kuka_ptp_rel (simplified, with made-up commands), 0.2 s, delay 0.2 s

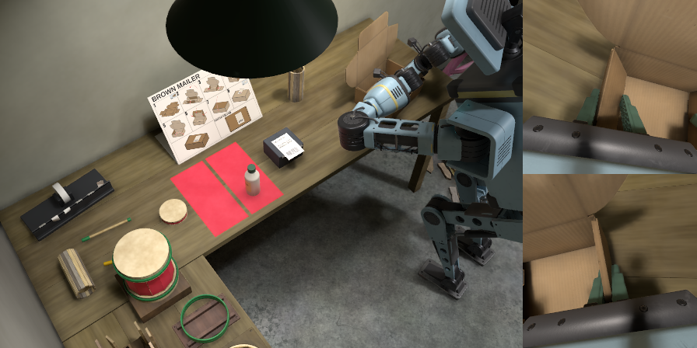R joints 107 35 -90 122 37 -86 87, 521 -111 31, 56 1 -83, 2 -100 0, 8. L joints 111 28 -93 120 39 -91 97, 514 74 48, 57 1 -82, 5 -100 3, 35. Torso joints 259. Base. Camera -199 1354 1531, 42 -41 -81, -73 -69 -3

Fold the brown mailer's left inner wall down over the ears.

R: PTP_REL {A1 0.03, A2 -0.12, A3 0.00, A4 0.03, A5 -0.01, A6 -0.16, A7 0.06}
R: GRIP(7.5)
L: PTP_REL {A1 -1.19, A2 3.84, A3 1.12, A4 1.93, A5 -0.82, A6 4.03, A7 0.14}
L: GRIP(1.2)
SET_base({forward 0.0, left -0.2, turn_left -0.04})
